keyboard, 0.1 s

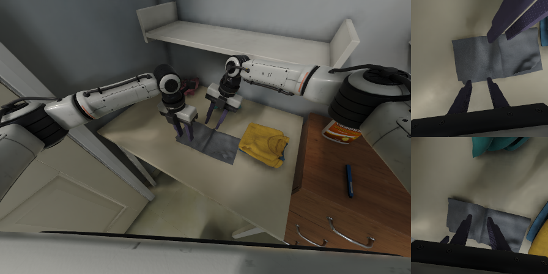R 32 445 432, -26 96 -1, 89 24 -39, 42. L -84 449 364, 7 100 6, 88 -4 -47, 42. Base. Head 3 52. Camera 1310, 0 78 62, 100 0 0

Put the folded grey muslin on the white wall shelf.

L> a9 f4 w9 k1
